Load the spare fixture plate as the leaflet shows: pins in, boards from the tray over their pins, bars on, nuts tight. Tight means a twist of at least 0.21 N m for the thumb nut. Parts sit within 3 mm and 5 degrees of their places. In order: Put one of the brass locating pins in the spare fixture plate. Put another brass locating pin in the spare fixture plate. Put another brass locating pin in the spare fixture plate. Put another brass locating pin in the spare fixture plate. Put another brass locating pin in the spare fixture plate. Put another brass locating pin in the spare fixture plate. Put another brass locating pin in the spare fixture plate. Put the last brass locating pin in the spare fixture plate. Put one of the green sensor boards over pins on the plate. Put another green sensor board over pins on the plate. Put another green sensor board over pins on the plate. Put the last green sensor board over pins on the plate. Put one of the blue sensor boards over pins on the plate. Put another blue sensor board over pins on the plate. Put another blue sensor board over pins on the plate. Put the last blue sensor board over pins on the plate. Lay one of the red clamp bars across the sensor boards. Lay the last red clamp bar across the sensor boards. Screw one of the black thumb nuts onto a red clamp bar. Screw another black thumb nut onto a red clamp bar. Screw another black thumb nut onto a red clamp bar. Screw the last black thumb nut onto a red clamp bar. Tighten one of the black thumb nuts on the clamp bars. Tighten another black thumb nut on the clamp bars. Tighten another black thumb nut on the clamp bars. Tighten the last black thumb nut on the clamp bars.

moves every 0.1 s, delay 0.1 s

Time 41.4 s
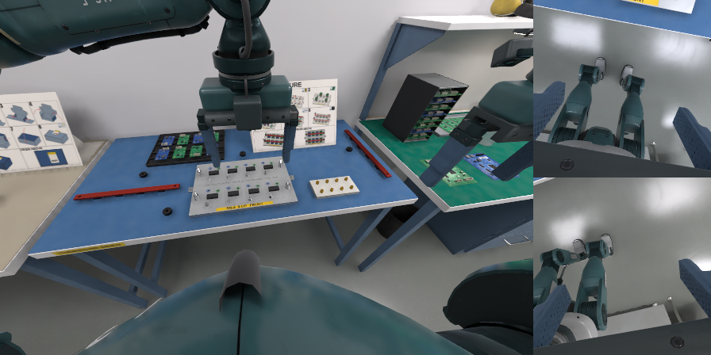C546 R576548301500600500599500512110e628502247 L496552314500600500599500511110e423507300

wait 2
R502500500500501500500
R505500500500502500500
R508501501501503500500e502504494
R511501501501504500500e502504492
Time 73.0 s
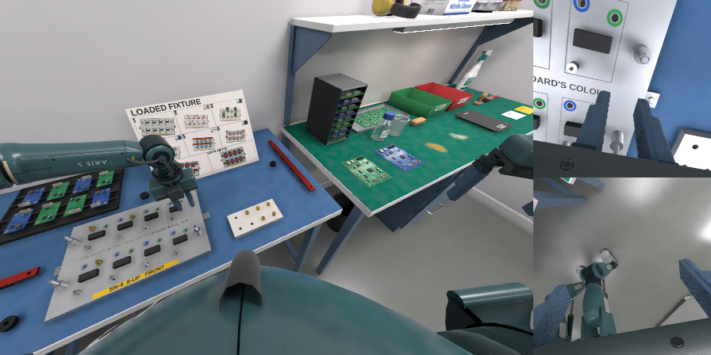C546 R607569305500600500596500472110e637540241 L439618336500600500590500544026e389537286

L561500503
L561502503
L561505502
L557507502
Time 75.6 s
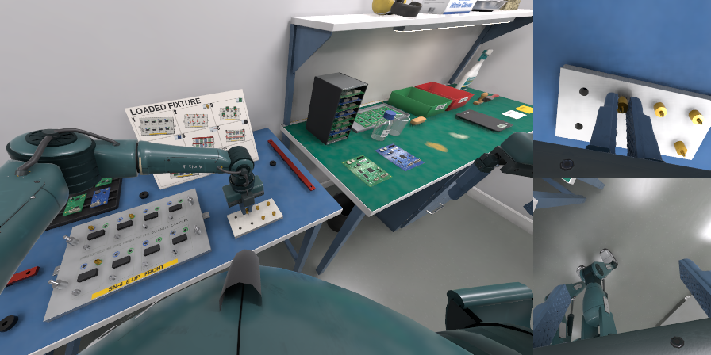C546 R607568305500600500596500472110e637540241 L486626338500600501590499543011e422546307

L463469486
L451475482
L444483479
L441489477
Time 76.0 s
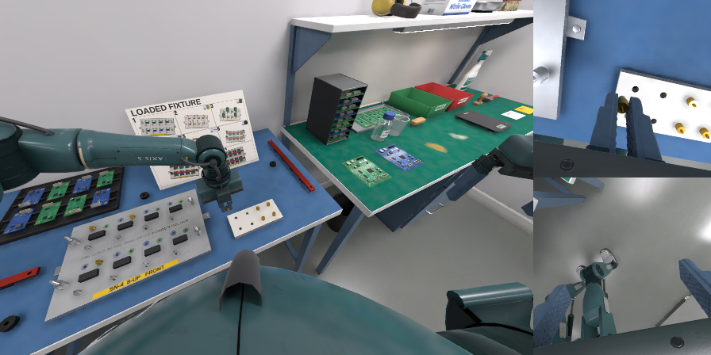C546 R607569305500600500596500472110e637540241 L469614332501600501590499543011e407537301

L441493477
L440496477
L440499477e460496451
L440501477
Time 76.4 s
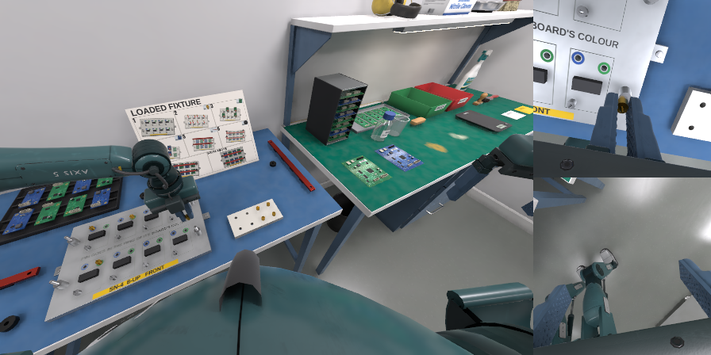C546 R607569305500600500596500472110e637540241 L443612321501600501590499543011e385535282

L440503477499500501500
L441506477
L441509477
L442514477
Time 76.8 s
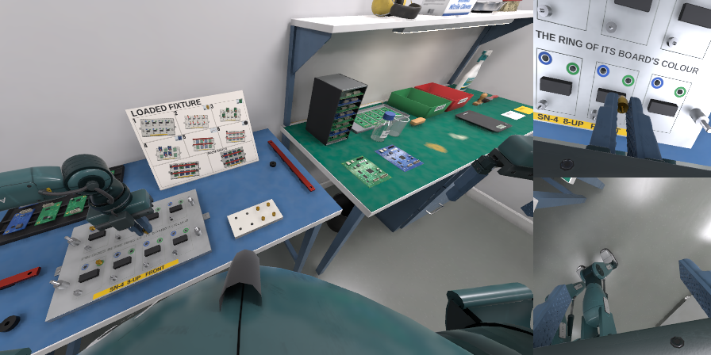C546 R607569305500600500596500472110e637540241 L417614311500600501590499543011e372536258

L447519479
L463522486
L479522492
L492514498
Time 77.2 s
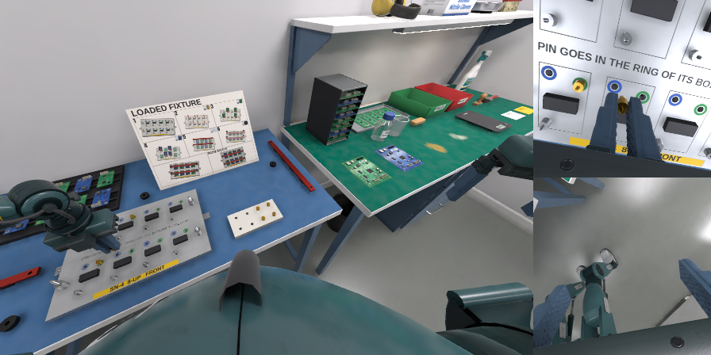C546 R607569305500600500596500472110e637540241 L397622304500600500590500543011e368540240

hold
L500500500
hold
L500500500
L501503500
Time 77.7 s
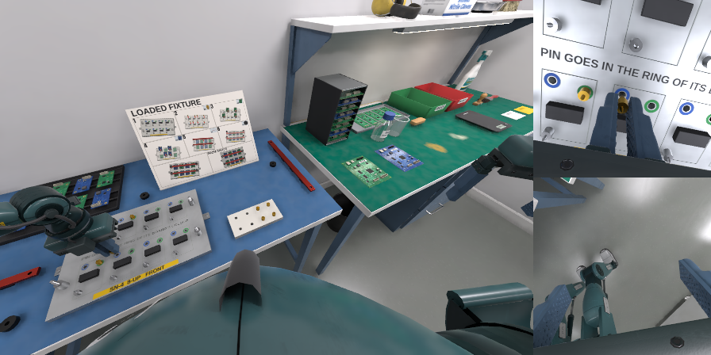C546 R607569305500600500596500472110e637540241 L396625303500600500590500543011e368540240

L501506499
L500506499
L500505500
L500504500
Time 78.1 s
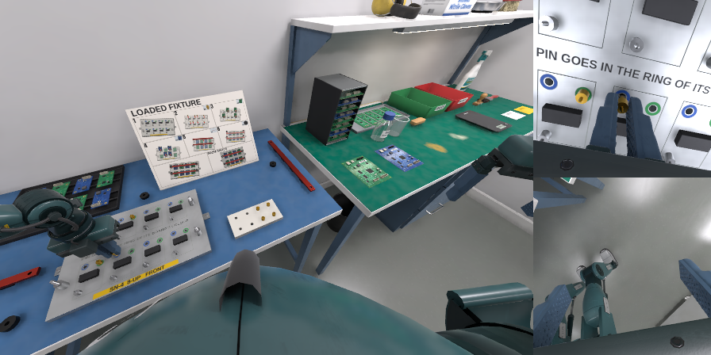C546 R607569305500600500596500472110e637540241 L396627303500600500590500543011e368540240

L500503500
L500503500
hold
hold
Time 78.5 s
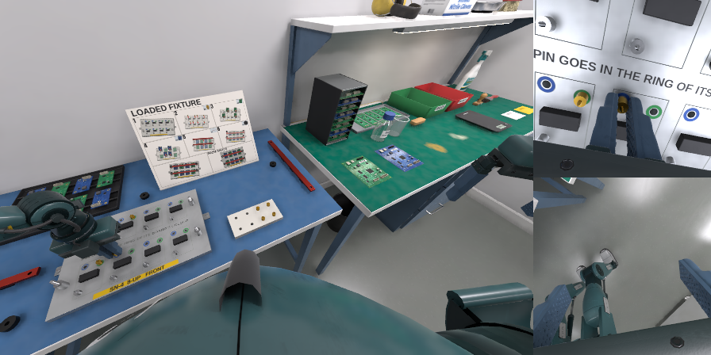C546 R607569305500600500596500472110e637540241 L396628303500600500590500543011e368541241

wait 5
L499502500
L500504500
L500504500
L500502500
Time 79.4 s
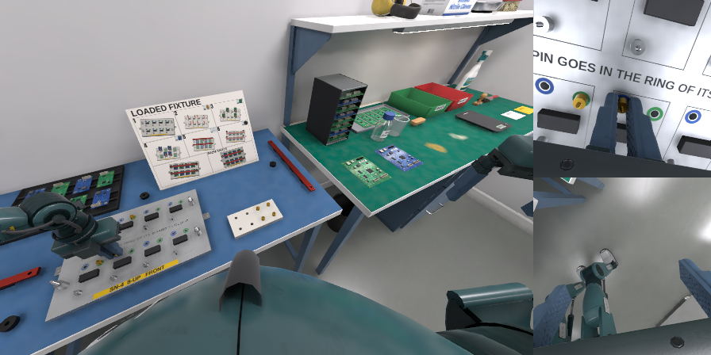C546 R607569305500600500596500472110e637540241 L396629303500600500590500543011e368541241

hold
L500501500500500499514
L500501500500500499511
hold
hold
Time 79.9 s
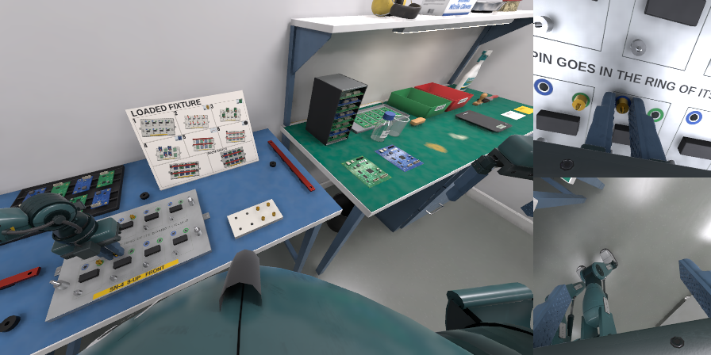C546 R607569305500600500596500472110e637540241 L396630303501600500590499543016e368541241

L500498500
L500490500
L503481501500500500504
L518479505
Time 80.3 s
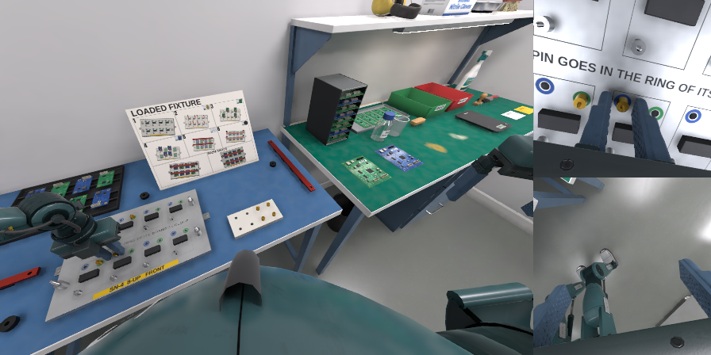C546 R607569305500600500596500472110e637540241 L396628303501600501590499543022e368541240

L535481510
Re501500500 L548486514e506492537
L555489516
L558492517
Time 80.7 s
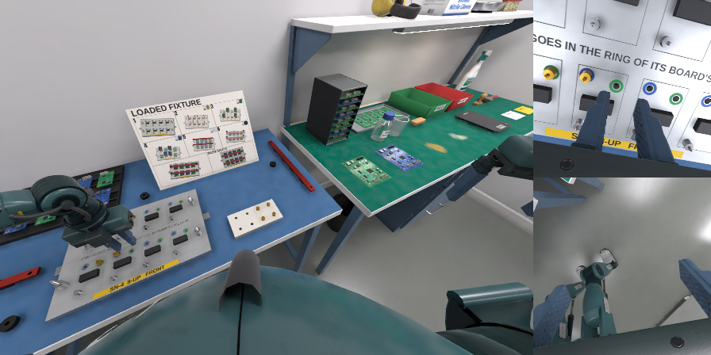C546 R607569305500600500596500472110e637540241 L410620307501600500590499543026e369539249

L559495516
L559496516500500500500e527495554
L559497516
L559497517
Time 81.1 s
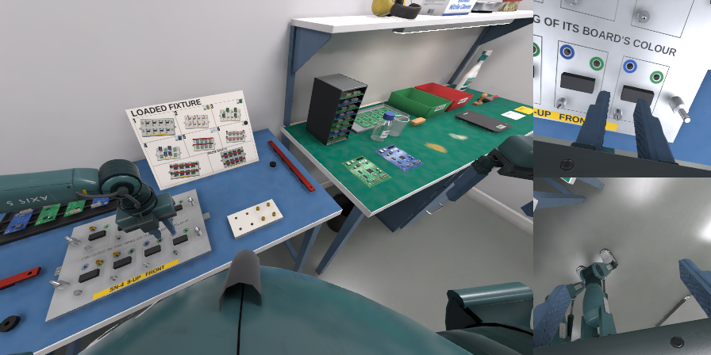C546 R607569305500600500596500472110e637540241 L432617313500600500590500544026e378537272

L559499517
L559500517
L559501516e548503538
L559502516e549504533
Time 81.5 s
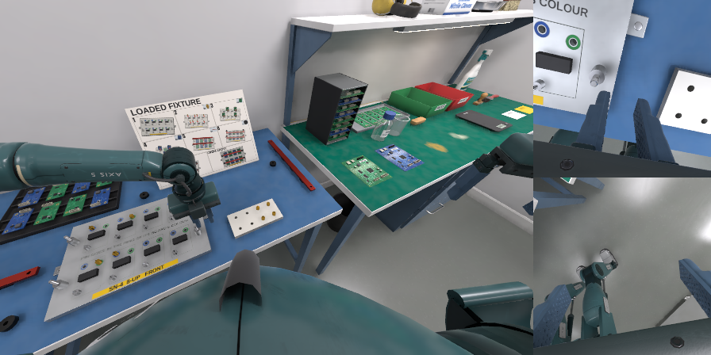C546 R607568305500600500596500472110e637540241 L461616322500600500590500544026e396537293

L559504516e552506528
L558506516
L554508516
L540513511
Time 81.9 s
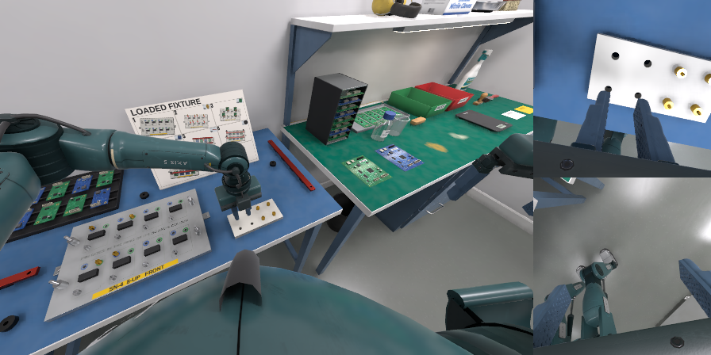C546 R607568305500600500596500472110e637540241 L484617328500600500590500544026e419540306

L524515507
L510510504
hold
L500501500
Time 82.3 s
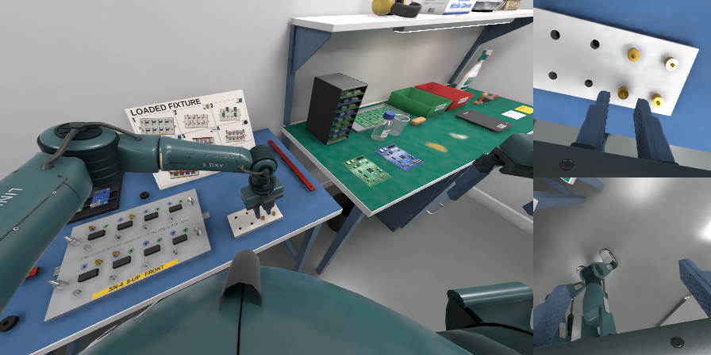C546 R607568305500600500596500472110e637540241 L500622332500600500590500544026e432544309

hold
hold
hold
L499503500
L499508501
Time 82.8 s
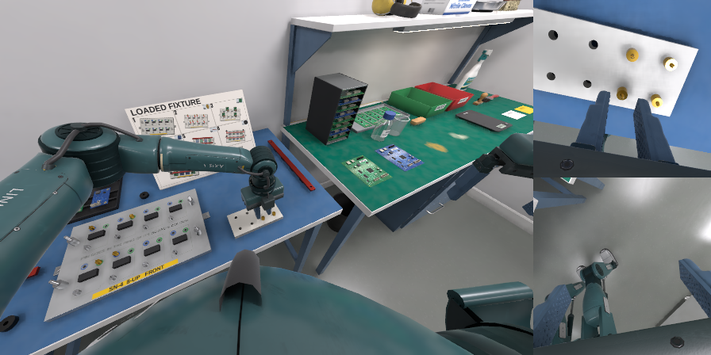C546 R607568305500600500596500472110e637540241 L500623332500600500590500543026e432544309

L499513501
L500514500
L501511500
L500506500501500500474
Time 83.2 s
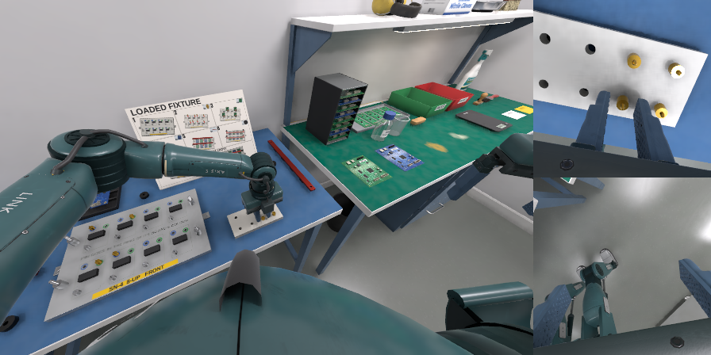C546 R607568305500600500596500472110e637540241 L500628333500600500590500543026e432547309

L500502500
hold
hold
hold
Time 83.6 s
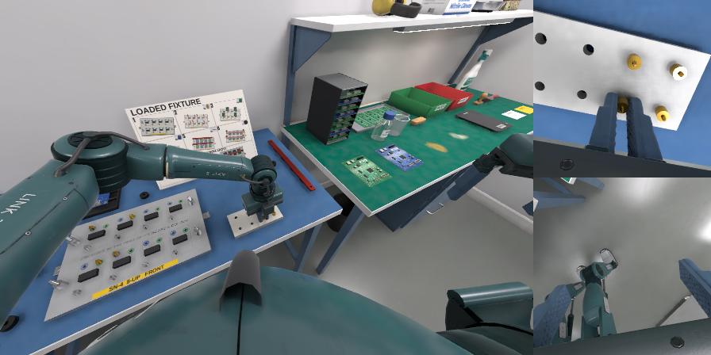C546 R607568305500600500596500472110e637540241 L500629333500600501590499543011e433548309

hold
L499498500
L497490500
L492482501
L472481502
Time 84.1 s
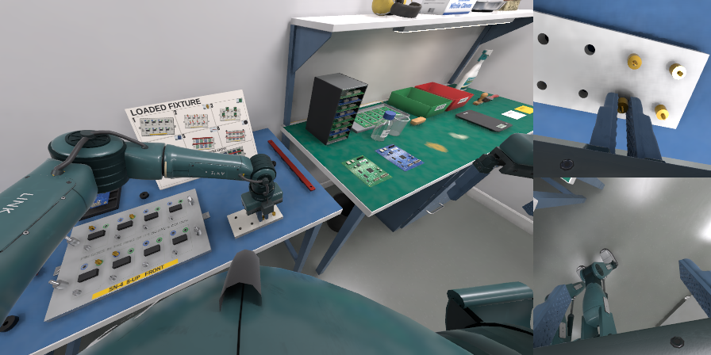C546 R607568305500600500596500472110e637540241 L499627333501600501590499543011e432547309

L453483503
L443488504
L440492504499500500500
L438495504
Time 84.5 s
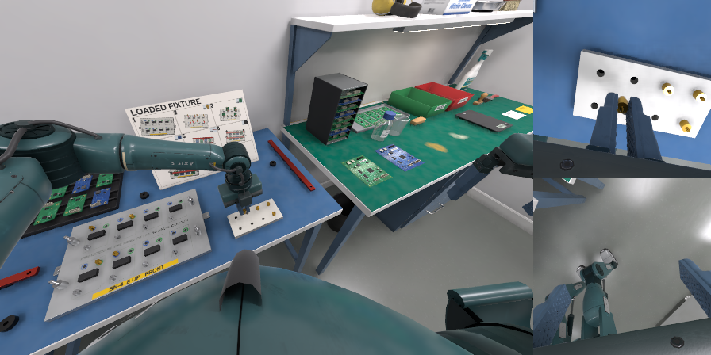C546 R607568305500600500596500472110e637540241 L482620334501600502590499543011e416541305

L438496504e457491475
L438497504
L438498505
L437500505
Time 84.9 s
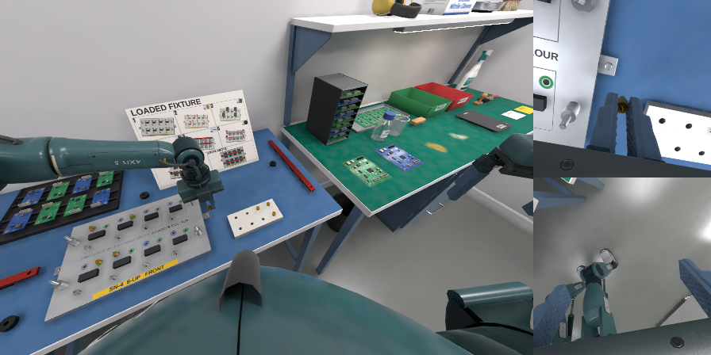C546 R607569305500600500596500472110e637540241 L454618336501600501590499543011e396538293

L438501504
L438502504
L438503504e480500476
L439504504e485500480
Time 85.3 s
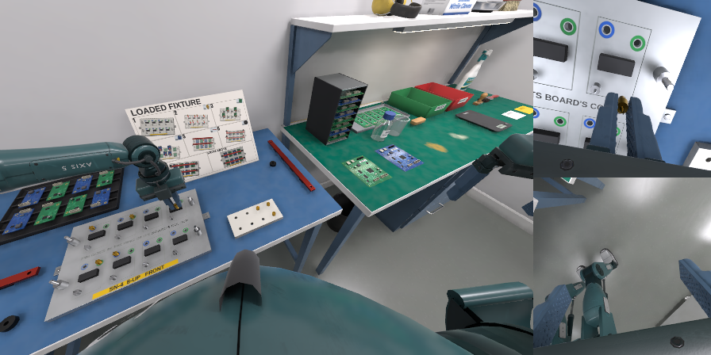C546 R607569305500600500596500472110e637540241 L426619338501600501590499543011e384539280

L442507504e489502484
L457512503
L473513502
L487508501
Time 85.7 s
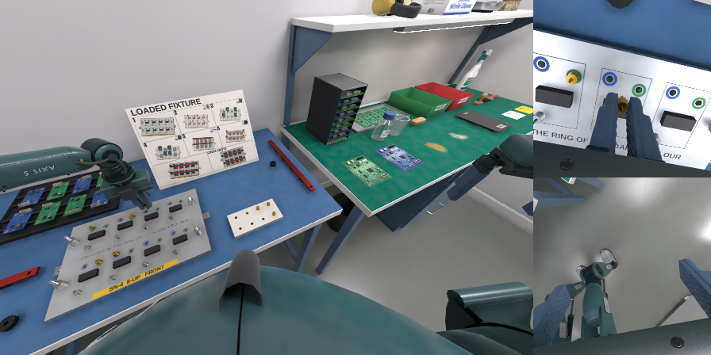C546 R607568305500600500596500472110e637540241 L403622339501600500590499543011e379539273

hold
hold
L501500500499500500500
hold
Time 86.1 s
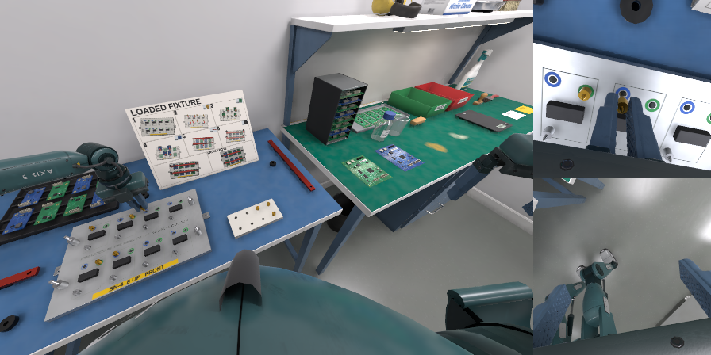C546 R607568305500600500596500472110e637540241 L399624339500600501590500543011e378540272

hold
L500503501501500501500
L500506501
L500506501501500500500
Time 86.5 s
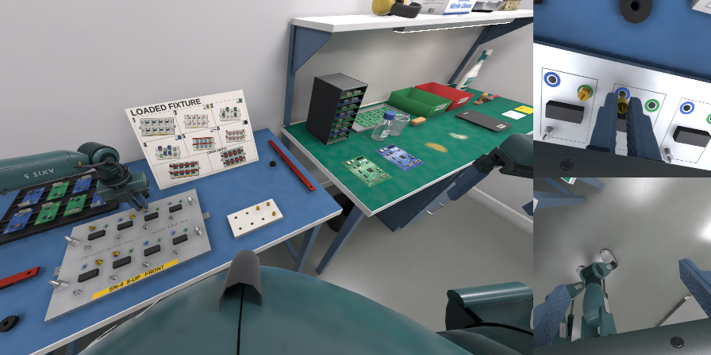C546 R607568305500600500596500472110e637540241 L399624339500600500590500543011e379541273

L500505501
L500504500
L500504500
hold
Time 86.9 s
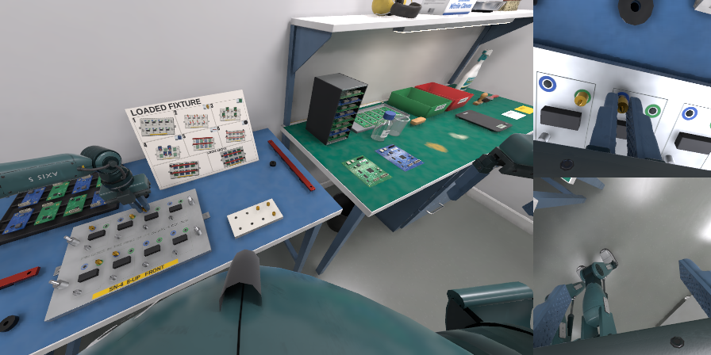C546 R607568305500600500596500472110e637540241 L399627340500600501590500543011e379542273

hold
hold
L500502500
L500504500
